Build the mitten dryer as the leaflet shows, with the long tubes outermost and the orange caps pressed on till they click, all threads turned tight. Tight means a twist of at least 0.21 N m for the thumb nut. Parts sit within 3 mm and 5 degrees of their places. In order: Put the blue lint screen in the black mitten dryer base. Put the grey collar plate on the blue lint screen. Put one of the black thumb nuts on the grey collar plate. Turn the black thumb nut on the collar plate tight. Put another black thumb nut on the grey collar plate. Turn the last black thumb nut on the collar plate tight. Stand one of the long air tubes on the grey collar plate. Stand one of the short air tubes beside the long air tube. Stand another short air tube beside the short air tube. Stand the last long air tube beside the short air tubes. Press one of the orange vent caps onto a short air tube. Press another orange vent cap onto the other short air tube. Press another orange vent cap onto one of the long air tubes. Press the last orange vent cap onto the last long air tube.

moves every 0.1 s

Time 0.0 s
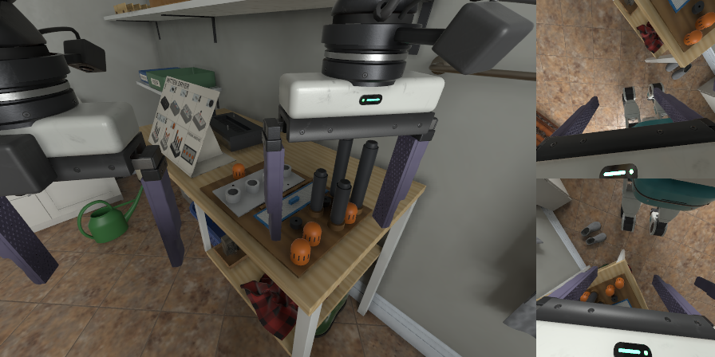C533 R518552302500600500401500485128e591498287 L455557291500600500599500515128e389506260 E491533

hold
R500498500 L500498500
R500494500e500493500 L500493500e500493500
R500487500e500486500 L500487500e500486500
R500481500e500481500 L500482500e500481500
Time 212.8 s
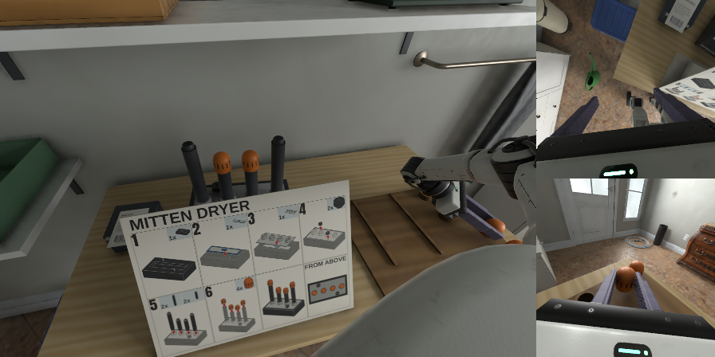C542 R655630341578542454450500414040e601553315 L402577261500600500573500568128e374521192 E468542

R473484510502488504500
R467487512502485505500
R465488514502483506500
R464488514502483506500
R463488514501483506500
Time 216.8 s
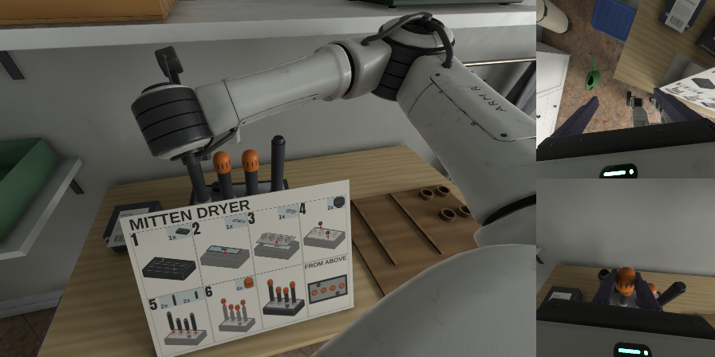C542 R464566359489553584599499514040e541521331 L402577261500600500573500568128e374521192 E468542

R462496512512500502500e463493490
R475500508509500502500e473496491
R487503505e486495494
R496504503e495495497
R500504501500500500500
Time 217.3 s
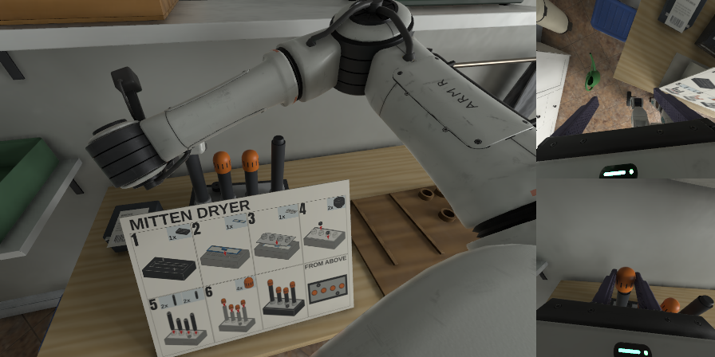C542 R452566363488541590599500513040e528517327 L402577261500600500573500568128e374521192 E468542

hold
hold
hold
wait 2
R501500500
hold
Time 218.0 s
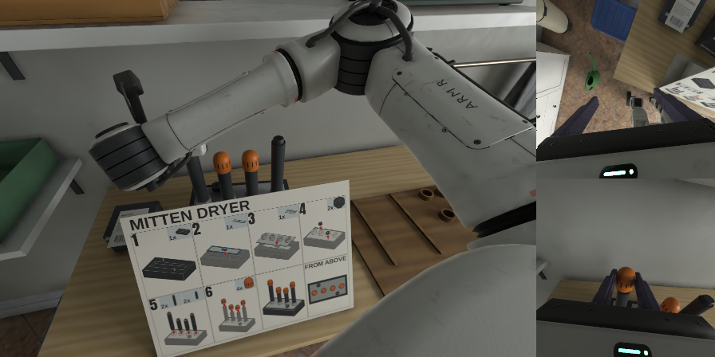C542 R452566363488541590599500513040e528517327 L402577261500600500573500568128e374521192 E468542

hold
hold
R501502502
R502506503
R502508502
R501509500
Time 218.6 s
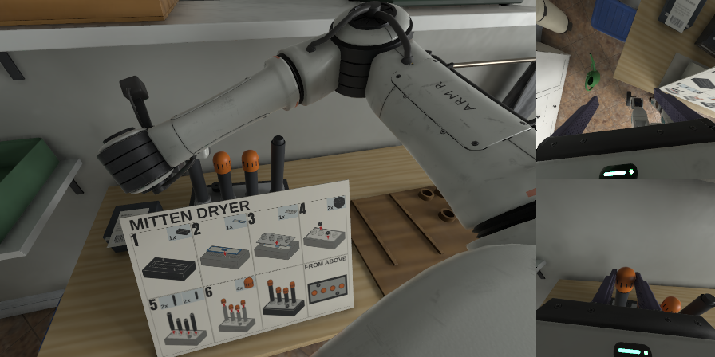C542 R453569363488541590599500513040e528518327 L402577261500600500573500568128e374521192 E468542

R500511500
R500513500
R501514499500500500500
R501518500
R501519501
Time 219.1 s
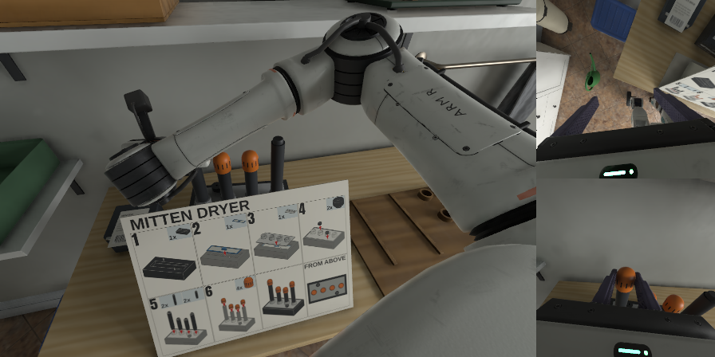C542 R452571364487537592599501513040e527521328 L402577261500600500573500568128e374521193 E468542

hold
hold
R501511501
R501503501
R501495501
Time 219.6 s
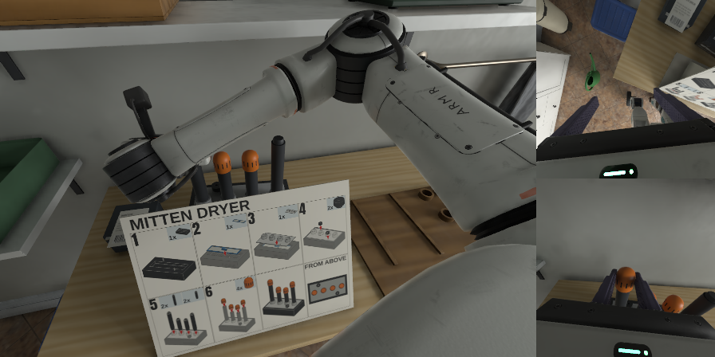C542 R453570363487540591599501513040e528520328 L402577261500600500573500568128e374521192 E468542

R501488500
R501486499
R500491499
hold
hold
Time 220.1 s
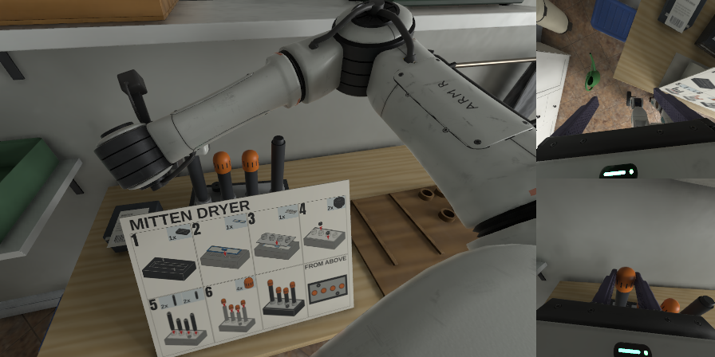C542 R453566363488540591599500513040e529518327 L402577261500600500573500568128e374521192 E468542

hold
R501505499
R501510499e497501499
R500513499
R500511500499500499520
R500507500
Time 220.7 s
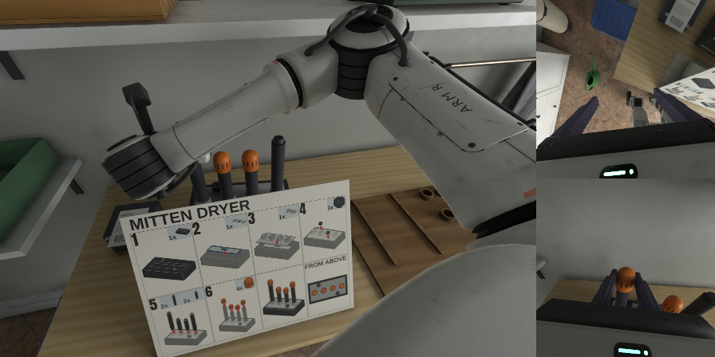C542 R453570363487540591599500513040e528519328 L402577261500600500573500568128e374521192 E468542

hold
hold
R501499499
R502495490
R503491481e496487495
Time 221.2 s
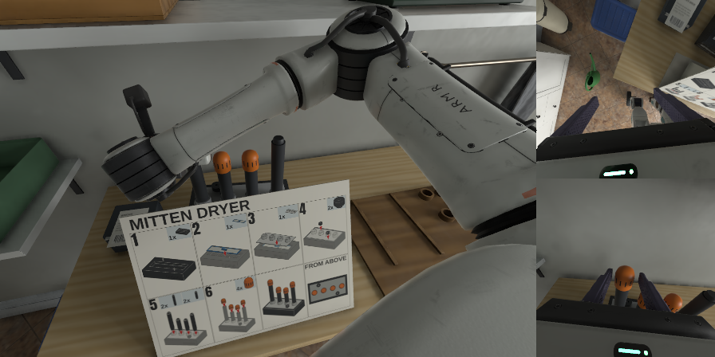C542 R453570362488541590599500513060e528519327 L402577261500600500573500568128e374521192 E468542

R507491474498499500500e498480493
R515494471495499499500e507483497
R527501473490498498500e523490504
R537508477485497497500e539495509
R545512481482498497500e549499510
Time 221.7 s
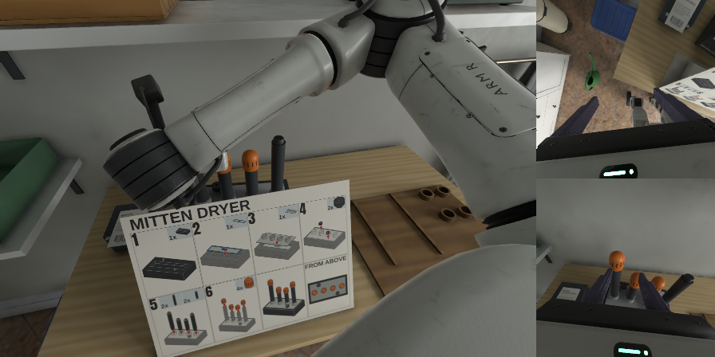C542 R464569347485553584598500517060e536512328 L402577261500600500573500568128e374521192 E468542

R550514485482501497500
R554514493485506497500
R556515502488511498500
R556516508490514499500
R556516512491515499500e543510496
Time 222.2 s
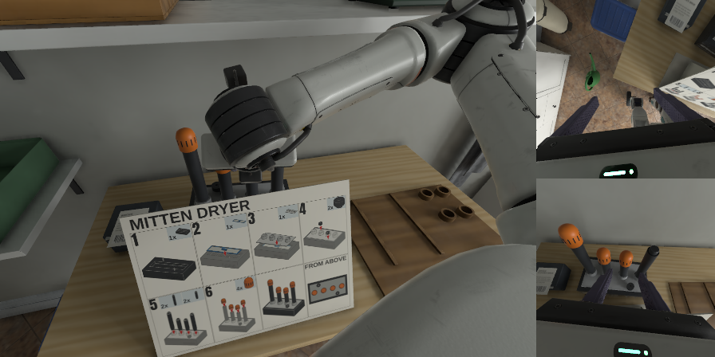C542 R493577345496573568600501505060e563516330 L402577261500600500573500568128e374521192 E468542

R555515514492516499500e544511494
R554515516494517500500e542514492
R553515517495518500500e539514490
R553514518495519500500e536513488
R552514518496519501500e534514486
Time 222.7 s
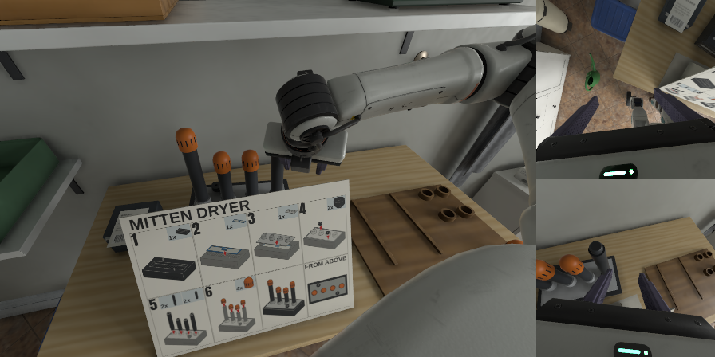C542 R522585354516581557596500473060e586523325 L402577261500600500573500568128e374521192 E468542

R552515517497519501500e531514485
R552515515497519500500
R552515513498519500500
R553515510499519500500
R553515507500519500500
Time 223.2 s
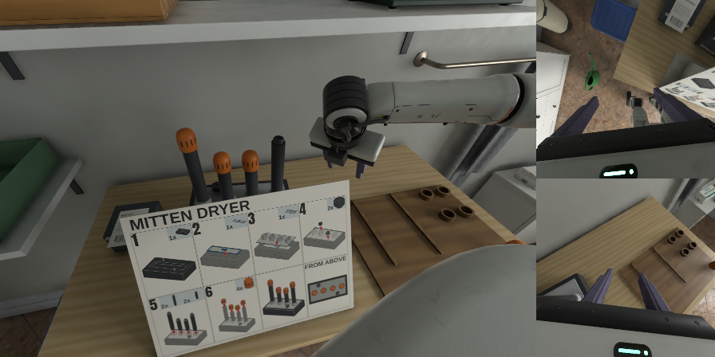C542 R551593361533584544581499441060e602531316 L402577261500600500573500568128e374521192 E468542

R553516504501519499500
R553517501502519498500
R553517498502518497500
R553517495503518497500
R553517492503518496500
